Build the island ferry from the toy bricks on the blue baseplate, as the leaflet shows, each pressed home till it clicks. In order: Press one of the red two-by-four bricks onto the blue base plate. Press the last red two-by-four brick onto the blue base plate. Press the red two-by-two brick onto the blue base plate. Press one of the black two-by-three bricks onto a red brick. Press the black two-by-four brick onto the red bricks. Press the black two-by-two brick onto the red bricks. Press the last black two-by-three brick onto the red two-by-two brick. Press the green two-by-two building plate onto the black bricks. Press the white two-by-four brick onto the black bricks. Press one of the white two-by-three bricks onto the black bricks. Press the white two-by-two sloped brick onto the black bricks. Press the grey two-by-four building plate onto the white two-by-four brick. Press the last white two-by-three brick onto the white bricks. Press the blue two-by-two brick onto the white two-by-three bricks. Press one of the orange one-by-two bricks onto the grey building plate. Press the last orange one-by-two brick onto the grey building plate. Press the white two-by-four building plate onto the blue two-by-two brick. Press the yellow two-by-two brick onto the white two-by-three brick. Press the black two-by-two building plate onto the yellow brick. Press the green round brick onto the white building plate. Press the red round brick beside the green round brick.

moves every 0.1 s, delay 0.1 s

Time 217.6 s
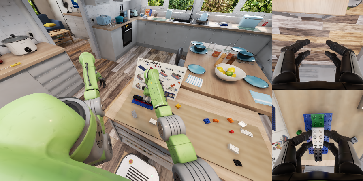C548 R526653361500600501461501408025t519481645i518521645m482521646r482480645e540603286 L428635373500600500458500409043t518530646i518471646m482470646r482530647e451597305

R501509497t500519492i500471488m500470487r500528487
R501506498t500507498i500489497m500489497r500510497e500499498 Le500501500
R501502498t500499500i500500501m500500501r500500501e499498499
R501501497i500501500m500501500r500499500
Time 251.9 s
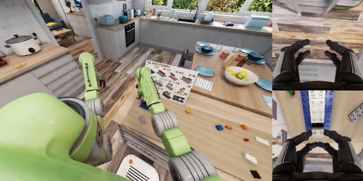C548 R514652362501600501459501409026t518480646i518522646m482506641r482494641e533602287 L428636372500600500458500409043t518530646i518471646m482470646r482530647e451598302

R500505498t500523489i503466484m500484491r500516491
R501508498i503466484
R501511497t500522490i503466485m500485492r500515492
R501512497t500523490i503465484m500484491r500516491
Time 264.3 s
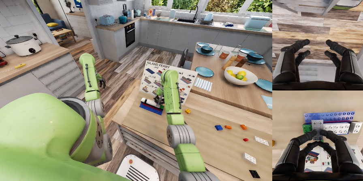C548 R549649351498600502410497543007t518491647i518514647m482506645r482496646e551612278 L428637373500600500458500409043t518530646i518471646m482470646r482530647e451599303

hold
hold
hold
R501508498
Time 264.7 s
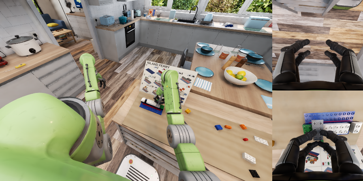C548 R549649352497600502410497543007t518491646i518514647m482506645r482496646e551612278 L428637373500600500457500409043t518530646i518471646m482470646r482530647e451600304

R501504498t500515494
R501502498t500508496i500486494m500491495r500508495
R500500498t500494499i500501498m500507499r500492499
Rt500484500i500511500m500518501r500480501
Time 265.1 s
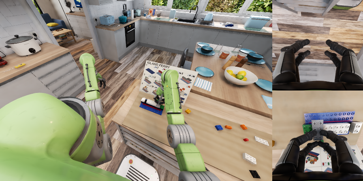C548 R549649351497600501410497543007t518491646i518514647m482507645r482495645e551612277 L428637373500600500458500409043t518530646i518471646m482470646r482530647e451599303

Rt500482501i500513501m500519502r500480502
R501499498t500485501i500511501
Rt500495500r500493500
Rt501500500
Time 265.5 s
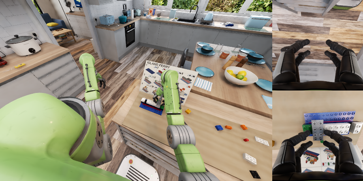C548 R549649351498600501410497543037t518472646i518525647m482525647r482476647e551612276 L428637372500600500458500409043t518530646i518471646m482470646r482530647e451599303

Rt500502500r500499500
hold
Ri500499500
hold
R501496498
R501494498
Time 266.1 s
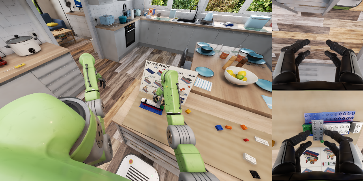C548 R549649351498600501410497543036t518474646i518526647m482526647r482474647e551612276 L428637372500600500458500409043t518530646i518471646m482470646r482530647e451599303

R503491496500499500500
R507490493500498500500
R514490488500496500500
R521490483500493500500
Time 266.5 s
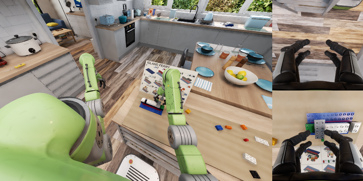C548 R550646349498600502409497541036t518474646i518526647m482526647r482474647e551610276 L428637372500600500458500409043t518530646i518471646m482470646r482530647e451599303

R529491478500491500500
R535493473500489500500t500497500i500503500m500503500r500497500
R541497468499486499500t500496500i500504500m500504500r500496500
R545498465499485499500
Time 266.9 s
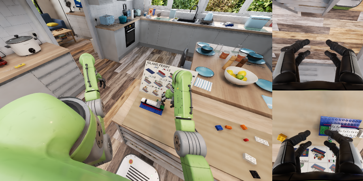C548 R562643340497600502404497528039t518472646i518527647m482527647r482473647e556609269 L428637372500600500458500409043t518530646i518471646m482470646r482530647e451599303

R547500464499484499500
R548500464500484499500i500501500
R549500464499484499500
R548500463499484499500
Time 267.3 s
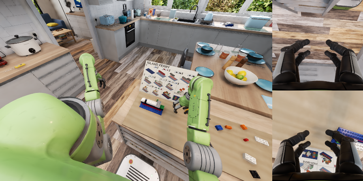C548 R581642326498600502400498506044t518470646i518530647m482530647r482470647e562608257 L428637372500600500458500409043t518530646i518471646m482470646r482530647e450599303

R549500463499484499500
R548501463499484499500
R548500463499484499500e513501486
R548500463500485499500
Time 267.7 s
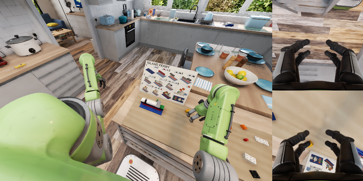C548 R601643312499600501401499484044t518470646i518530647m482530647r482470647e567606248 L428637373500600500458500409043t518530646i518471646m482470646r482530647e450599303

R549500464500485500500
R548500464499484500500e516498491
R548500463499484499500e517501493
R548500464500484498500
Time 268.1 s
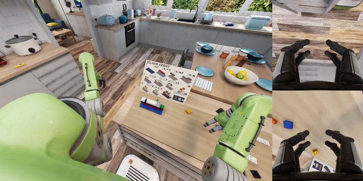C548 R620641297498600501407498462044t518470646i518530647m482530647r482470647e573604242 L428635373500600500458500409043t518530646i518471646m482470646r482530647e450598303

R548499464500484499500
R547500463500484499500
R547502463500485499500
R547506464500485499500
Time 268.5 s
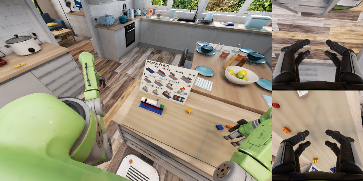C548 R640641283499600501418499442044t518470646i518530647m482530647r482470647e581603239 L428635373500600500458500409043t518530646i518471646m482470646r482530647e450598303

R546512465500485499500
R544517467500485498500
R538520471500487498500
R531521476500490498500e517504495
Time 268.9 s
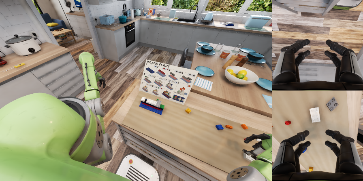C548 R658647269499600500432499426044t518470646i518530647m482530647r482470647e591602236 L428635373500600500458500409043t518530646i518471646m482470646r482530647e450598303

R523521482500493499500
R516518487500494499500
R509513493
R504508497
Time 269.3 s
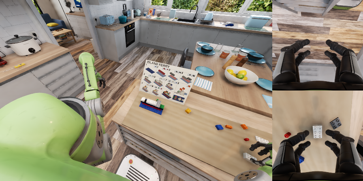C548 R667655262499600500440499420044t518470646i518530647m482530647r482470647e597604234 L428635373500600500458500409043t518530646i518471646m482470646r482530647e450598303

R500504499
R499501499500500499500
hold
hold
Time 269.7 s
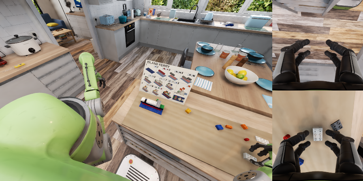C548 R668657262500600500441500420044t518470646i518530647m482530647r482470647e597605234 L428635373500600500458500409043t518530646i518471646m482470646r482530647e450598303

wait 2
R499500500
hold
R499499500
R499499500
hold
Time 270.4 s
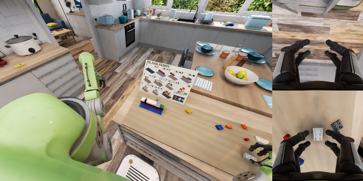C548 R668657262500600500441500420044t518470646i518530647m482530647r482470647e597605234 L428635373500600500458500409043t518530646i518471646m482470646r482530647e450598303

R499500499
R499502499
R499504499
R499507499
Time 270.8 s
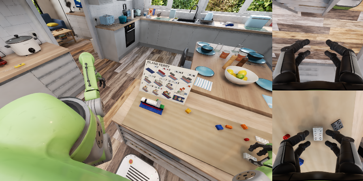C548 R668657262500600500441500420044t518470646i518530647m482530647r482470647e597606234 L428635373500600500458500409043t518530646i518471646m482470646r482530647e450598303

R498509498
R498510499
R499509499
R500508499
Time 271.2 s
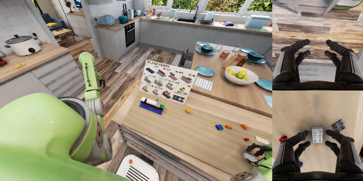C548 R667662262500600500441500420044t518470646i518530647m482530647r482470647e596608234 L428635373500600500458500409043t518530646i518471646m482470646r482530647e450598303

R500508499
hold
hold
R499499499
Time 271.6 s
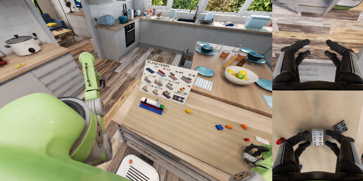C548 R667664262500600500440500420044t518470646i518530647m482530647r482470647e596609234 L428635373500600500458500409043t518530646i518471646m482470646r482530647e450598303

Rt500505500i500494500m500494500r500506500
R499500499t500511500i500489500m500489500r500511500
Rt500512500i500488500m500488500r500512500
Rt500504499i500494498m500494498r500506498
Rt500511495i500482493m500482493r500518493
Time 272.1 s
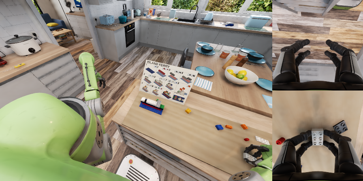C548 R667664262500600500441500420028t518478647i518522647m482522647r482478647e596609234 L428635373500600500458500409043t518530646i518471646m482470646r482530647e450598303

Rt500521490i500468485m500469485r500531485
Rt500526488i500464481m500464481r500536481
Ri500463481m500463481r500537481
hold
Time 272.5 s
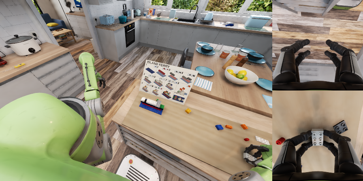C548 R667664262500600500441500420025t518479646i518521646m482521646r482479646e596609234 L428635373500600500458500409043t518530646i518471646m482470646r482530647e450598303

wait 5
R499496500
R498492501
R494486504
R488480508500499500500
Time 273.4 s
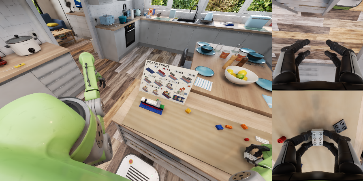C548 R666661263500600500441500420025t518479646i518520646m482520646r482479646e595608234 L428635373500600500458500409043t518530646i518471646m482470646r482530647e450598303

R481472514
R476467520500499500500
R469466526500498500500
R463468530
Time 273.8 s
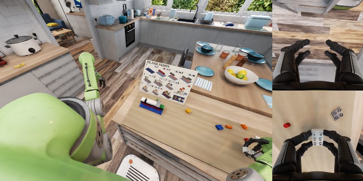C548 R659651269501600500442501419025t518479646i518520646m482520646r482479646e592605235 L428635373500600500458500409043t518530646i518471646m482470646r482530647e450598303

R459472532500498501500
R457479533500498501500e483496511
R456487534500498501500
R456494534500498501500
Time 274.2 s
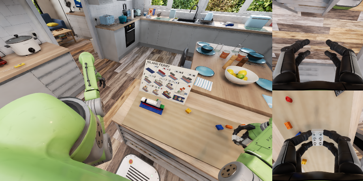C548 R643639283501600500444501417025t518479646i518520646m482520646r482479646e584600239 L428635373500600500458500409043t518530646i518471646m482470646r482530647e450597303

R456497533500498501500
R456500532500498501500
R455502532500498501500
R455502532500498501500
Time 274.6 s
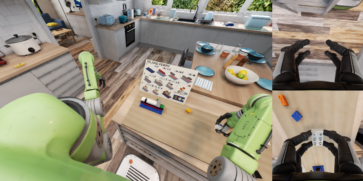C548 R625639297501600500446500416025t518479646i518520646m482520646r482479646e576601242 L428635373500600500458500409043t518530646i518471646m482470646r482530647e450597303

R455501531500498501500
R455499530501498501500
R455498530501498501500
R454498530501498501500
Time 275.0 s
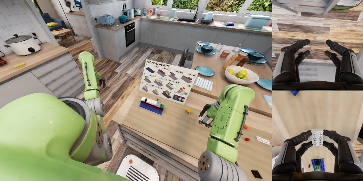C548 R604639312501600500449500414025t518479646i518520646m482520646r482479646e568602248 L428635373500600500458500409043t518530646i518471646m482470646r482530647e450597303

R454497529500498501500
R454498528500498501500
R454499528501498500500
R454499528501498500500
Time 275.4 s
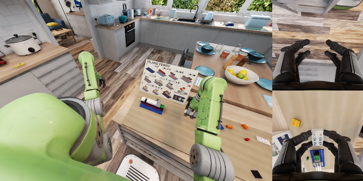C548 R585638324501600499451500413025t518479646i518520646m482520646r482479646e563602255 L428635373500600500458500409043t518530646i518471646m482470646r482530647e450597303

R454499527501498501500e485495519
R453499526501498501500e485491519
R453499526501498501500e484488518 Le500501501
R453500526501498500500
